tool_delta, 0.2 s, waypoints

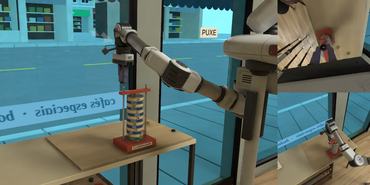R -71 232 1345, 0 100 0, -58 0 81, 23. Base. Camera 583, 0 21 98, 100 -1 0

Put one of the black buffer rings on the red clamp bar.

R497500505500500500478 B500500500
